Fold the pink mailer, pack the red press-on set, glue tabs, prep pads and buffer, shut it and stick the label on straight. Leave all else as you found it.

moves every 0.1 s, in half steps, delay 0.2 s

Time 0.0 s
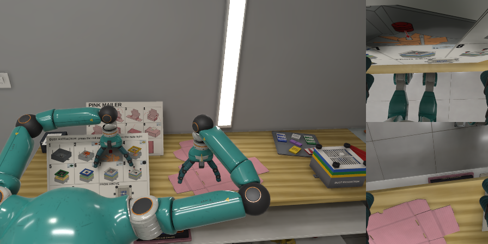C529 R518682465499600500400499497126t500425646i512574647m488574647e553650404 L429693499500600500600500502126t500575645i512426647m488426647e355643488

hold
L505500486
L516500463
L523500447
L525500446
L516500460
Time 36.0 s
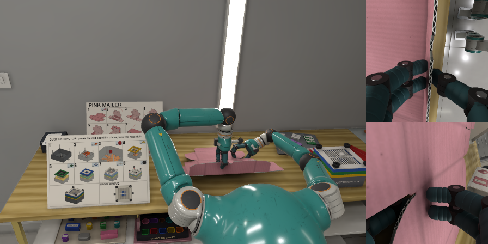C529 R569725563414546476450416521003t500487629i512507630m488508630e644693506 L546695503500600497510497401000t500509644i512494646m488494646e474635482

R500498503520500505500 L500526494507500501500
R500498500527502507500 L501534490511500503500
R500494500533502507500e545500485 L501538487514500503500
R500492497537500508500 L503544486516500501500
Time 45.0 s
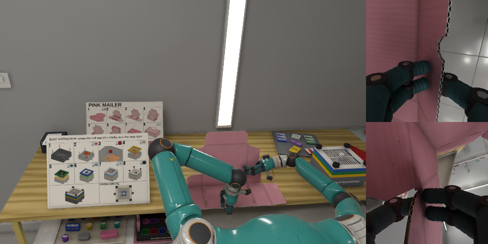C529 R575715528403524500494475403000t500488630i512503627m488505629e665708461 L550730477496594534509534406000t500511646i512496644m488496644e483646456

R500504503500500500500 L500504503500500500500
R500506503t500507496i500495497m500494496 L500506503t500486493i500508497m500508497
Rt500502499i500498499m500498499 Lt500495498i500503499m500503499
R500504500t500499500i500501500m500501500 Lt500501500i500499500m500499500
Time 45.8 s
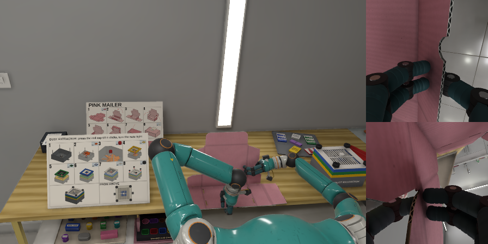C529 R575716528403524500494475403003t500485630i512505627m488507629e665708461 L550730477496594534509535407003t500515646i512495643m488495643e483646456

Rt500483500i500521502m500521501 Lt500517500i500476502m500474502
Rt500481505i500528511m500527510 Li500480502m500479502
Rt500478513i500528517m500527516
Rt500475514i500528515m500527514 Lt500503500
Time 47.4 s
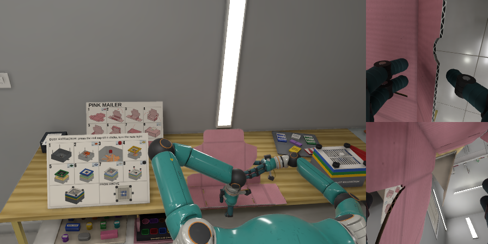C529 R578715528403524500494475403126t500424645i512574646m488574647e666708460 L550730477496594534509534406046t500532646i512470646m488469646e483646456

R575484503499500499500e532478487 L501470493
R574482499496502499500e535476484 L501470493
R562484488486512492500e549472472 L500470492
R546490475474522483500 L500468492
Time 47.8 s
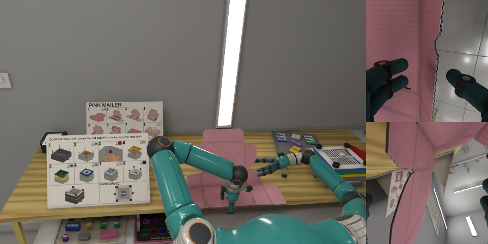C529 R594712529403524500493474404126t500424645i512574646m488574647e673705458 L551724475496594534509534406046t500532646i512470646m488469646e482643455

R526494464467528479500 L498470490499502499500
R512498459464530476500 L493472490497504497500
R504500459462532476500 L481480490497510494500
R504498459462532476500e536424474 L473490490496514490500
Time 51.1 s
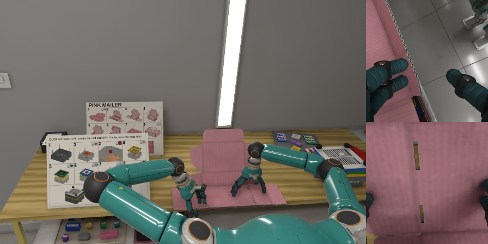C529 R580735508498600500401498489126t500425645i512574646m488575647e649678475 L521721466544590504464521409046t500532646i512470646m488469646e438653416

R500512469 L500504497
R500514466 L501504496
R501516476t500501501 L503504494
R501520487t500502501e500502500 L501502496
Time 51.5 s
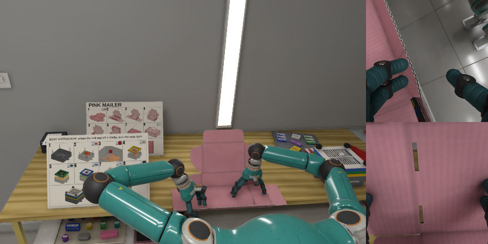C529 R579735505498600501401498489126t500424645i512573646m488574647e650678475 L521722464544590504464521409046t500532646i512470646m488469646e438654416

hold
hold
Ri500501501 L500502500
R501520490
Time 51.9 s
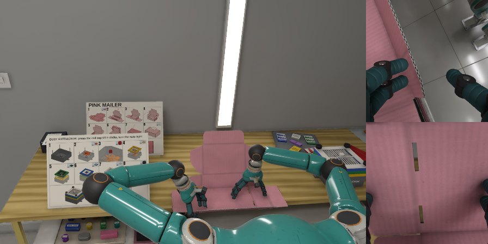C529 R579735504498600501401498489126t500424646i512574646m488574647e651677475 L521722464544590504464521409046t500532646i512470646m488469646e438654416

Rt500502500 L499502504
Ri500501500m500499499 L497512520500502500500
L498528537
Rt500503501 L496542544
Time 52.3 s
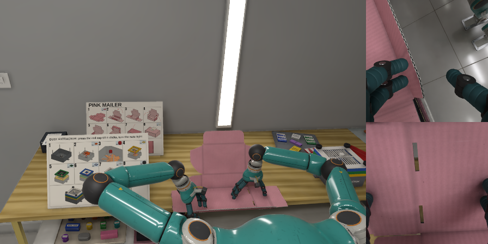C529 R579735504498600501401498489126t500424645i512574647m488574647e651677475 L521723464544590504464521409046t500532646i512470646m488469646e438654417

Ri500501499 L495544545501502501500e516510535
Rm500500501 L498518545506512503500e516506532
L503486545511522506500e519496529
L513472541517536508500
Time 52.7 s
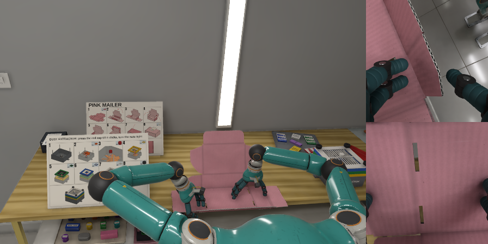C529 R579735504497600501401498489126t500424645i512574647m488574646e651677475 L520731473543590503462522410046t500532646i512470646m488469646e442657424

Rt500504502m500499501 L522470535521550510500
L529472531523554511500
Ri500499500 L534476528523554511500t500499500
Rt500504502 L543480522521556512500
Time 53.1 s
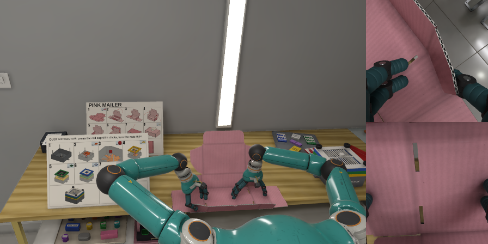C529 R579735504498600501401498489126t500424645i512575646m488574646e651678475 L524726482539592503435529430047t500533646i512470646m488469646e447656432

L547484515520556511500t500497499
Rt500505502 L552490506517550511500e542490540
L557496499513544510500e543490539
L561500489510534507500e543494536
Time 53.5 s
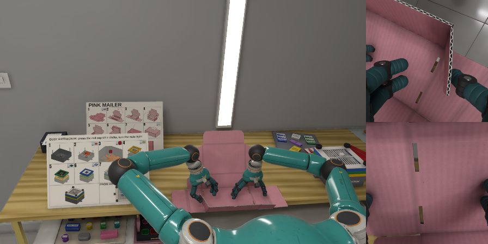C529 R579735503498600501401498489126t500424645i512574646m488574647e651678475 L531722485533594502413531462048t500534646i512470646m488469646e453656439

Rt500505502 L551504485506522506500t500497500e534498528
Rm500498501 L514492511501504501500e513496510
L474480541500492497500t500497500e493496493
Ri500499501 L446476556506502491500
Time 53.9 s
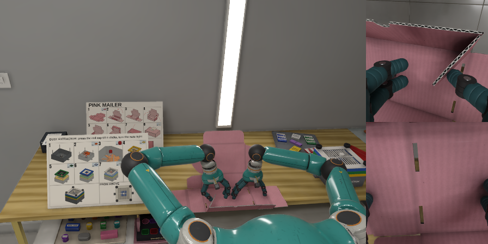C529 R579735503498600501401498489126t500424645i512574646m488575646e651677475 L544722484527596502404527490046t500532645i512470646m488469646e462654447

L433478555514520489500t500499500
L424482549524540487500t500501500
L421490543531556485500
Rt500505503 L424498549537562485500t500502500
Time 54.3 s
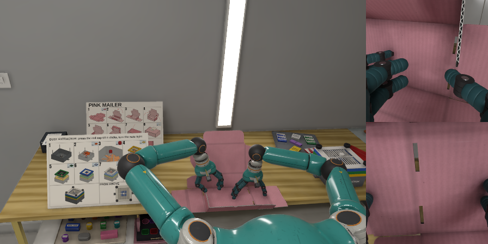C529 R579735503498600501401498489126t500424645i512574646m488574647e651677475 L534717494533594505406533494044t500530645i512470646m488469646e457655443

L430502560538562487500e479532485
L440510573537562491500e502532507
Rt500506502 L452518578534558494500e517540525
L475536563527544495500e523542531
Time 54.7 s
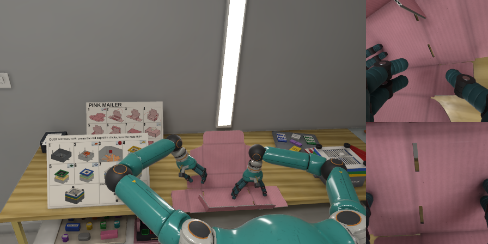C529 R579735503498600501401498489126t500424646i512574647m488574647e651677475 L518716505547588511418539543045t500532645i512470646m488469646e449662436

Rm500498500 L498550537518530496500e517538520
L518554507511516497500e507528510
L532550481503502500500
L531520466492484506500
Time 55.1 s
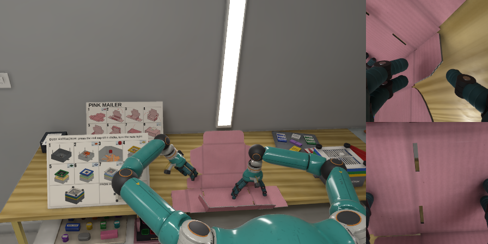C529 R579735503498600501401498489126t500425646i512574647m488574647e651677475 L512722518555583510440531574046t500532645i512470646m488469646e453671442

Rt500506502i500499501 L525486457480466512500
L532474459473454513500
L541478464470448513500
L549486475469444515500t500499500e529458522
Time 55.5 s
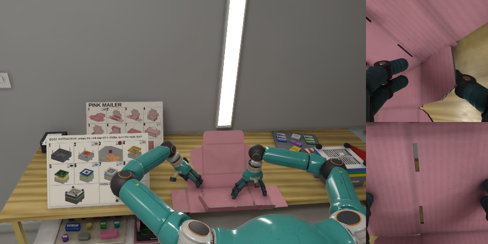C529 R579735503498600501401498489126t500425646i512574647m488574646e651677475 L519726511549586511428533562046t500533645i512470646m488469646e452667440

Rt500506502m500497502 L556492485472444515500t500498500
Ri500498500 L564494498478446514500
L565498510480452512500
L560500525486462509500
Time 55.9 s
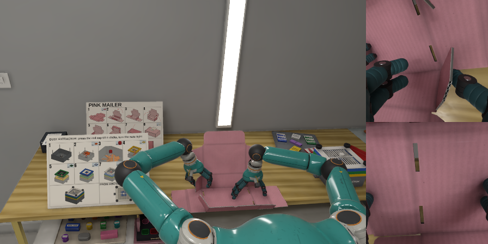C529 R579735503498600501401498489126t500425645i512574647m488574646e651677475 L530723506534593510407532520047t500533645i512470646m488469646e460660447

L551502530490472504500t500498500
L531502522496486501500
L511500508
hold
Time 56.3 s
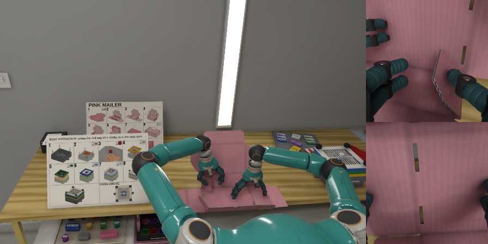C529 R579735503498600501401498489126t500424645i512574646m488574647e651677475 L541723510527596509404527495047t500533646i512470646m488469646e470659453

L500500500
Ri500498501
Rm500497501 L494494494501502499500e491490492
Rt500507502i500496501m500496501 L486482483501506499500
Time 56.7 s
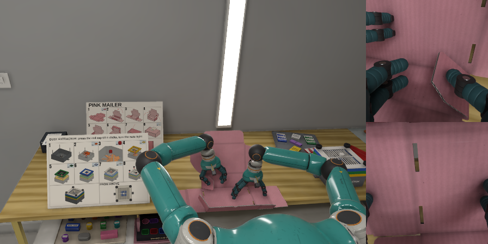C529 R579735503498600501401498489126t500424645i512574646m488574647e651677475 L542723511526596509404527493046t500532646i512470646m488469646e472659454

R500510492t500512501i500489501m500490500 L476470476504512499500
R500496492t500514501i500487501m500488500 L467464474506516497500i500499500
R504476493i500487501m500487501 L466462478504516496500t500509499i500490500m500491500
R510458496t500510500i500488500m500488500 L467466482503514497500t500518500i500482500m500482500
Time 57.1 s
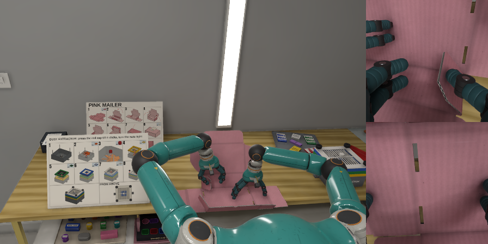C529 R579734503498600500401498489126t500428645i512571646m488571646e651677475 L538719507528596509404528500045t500531646i512470646m488469646e465656449

R520448497t500507500i500489500m500489500 L477480489501508501500t500525500i500476500m500475500
R530446495t500505500i500489500m500489500 L489494494499502504500t500528500i500473500m500473500
R535452490499504501500t500505500i500489500m500488500 L499502496496498507500t500528500i500472500m500473500
R534462485496512504500t500506499i500489497m500488497 L501504496497496509500t500518500i500481500m500484500
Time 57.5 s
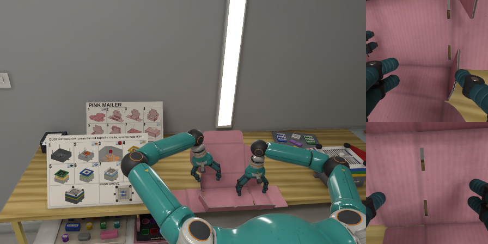C529 R582727502498600500401498489098t500441646i512557647m488557647e653673474 L532713504530595509405529508076t500547646i512454647m488454647e461654446

R527478478493520507500t500507500i500489493m500489493 L501506496496494510500i500490499m500490499
R518492473493528510500t500508500i500488487m500487487 L500506494494492511500t500504499
R512504470492532511500t500509498i500489487m500489487 L501506493495492514500t500502500m500497500
R510508470490534513500t500509494i500496493m500496493 L503508491495492514500t500501500e523486511
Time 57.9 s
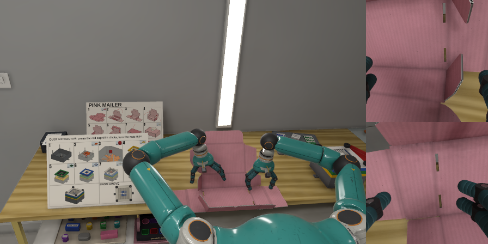C529 R588719499495600498400495497077t500448646i512542644m488542644e660670471 L532713503524597508403524505126t500574646i512427647m488429647e463653447

R511510469490534513500t500509491i500497496m500498496e538504478 L501508493495492514500e526484511
R511510469490534513500t500510487m500499498e541500475 L501506493493492516500
R508510469490534513500t500511493i500498499m500498499 L501508493493492516500
R508512469490534513500t500509500i500494497m500494497 L501514493493492516500
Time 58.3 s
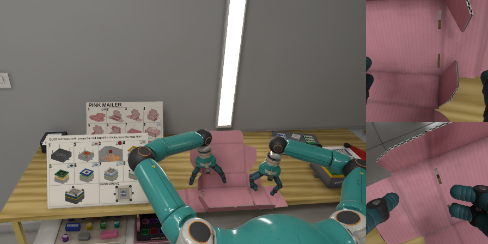C529 R591720491484598493404486526054t500461639i512532632m488532632e671671465 L532715501512599504401512497126t500575646i512426646m488425647e469650450

R510512470490534513500t500498501i500500499m500500499 L500520494494494511500
R510510470490534513500t500499496m500501500 L500526494497496509500
R508508469490534513500t500499498i500499500m500499500 L500530497497496506500
R509510467490534513500t500506498i500495499m500495499 L501528499
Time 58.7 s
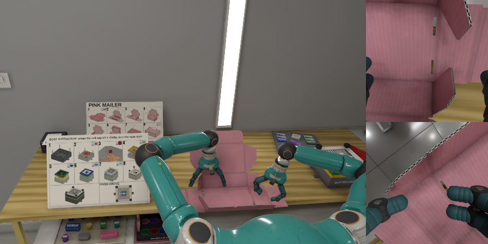C529 R593722485472596492416480551044t500468635i512529630m488529630e679672459 L532719499502600500400502492126t500575646i512426646m488426647e473650453

R509510467490532513500t500500498i500501500m500501500 L500526500
R508510469490532513500m500503501 L499522499
R507508473492528511500 L500518500
R507506479493522510500 L500516500
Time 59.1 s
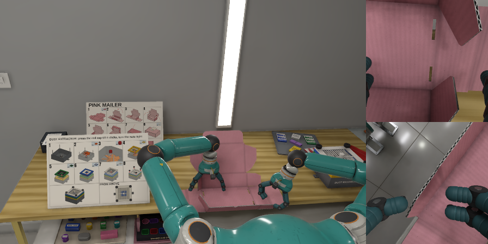C529 R595724478461592493434477572041t500470631i512528630m488528630e687671451 L532724499500600499400500490126t500575646i512426646m488426647e473653454

R504504487494514506500 L500512500
hold
hold
R500500500500500500500
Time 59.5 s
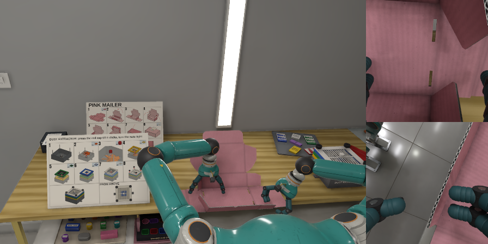C529 R596725474455589495446478581045t500468630i512531630m488531631e691670447 L532727499500600499400500490126t500575646i512426646m488426647e473654454

hold
hold
L500498500
hold
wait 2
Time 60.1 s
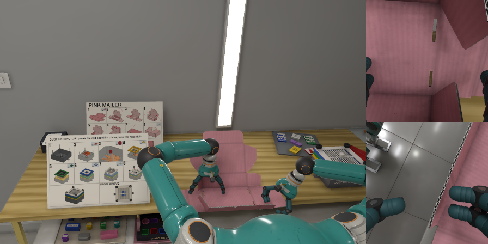C529 R596725474455589495447478582046t500468630i512531630m488531631e691670447 L532727499500600499400500490126t500575646i512426646m488426647e473654454

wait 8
R500500503 L500504500
R497498514 L500522500
R496500524 L500540500
R496518530 L500542500
R498536528e490514513 L501532499e503510503
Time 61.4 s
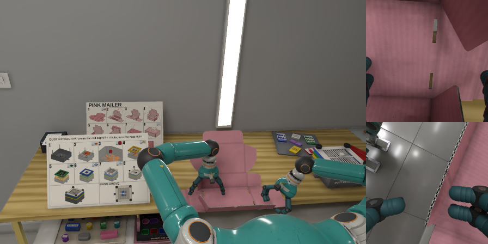C529 R595725477455589495447478582046t500468630i512531630m488531631e690671448 L532731499500600499400500490126t500575646i512426646m488426647e473656455

R497542525 L500526500e504506504
R499538521 L499524499
R499524513 L499522499t500499500
Lt500498500m500501500
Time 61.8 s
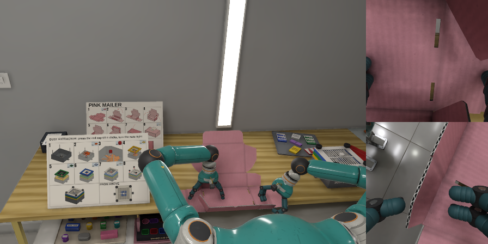C529 R595732482455589495447478582046t500468630i512531630m488531631e688674451 L532736499500600500400500490126t500576645i512426646m488425647e474658455

hold
Lt500497501
hold
Lt500496502i500500501
hold
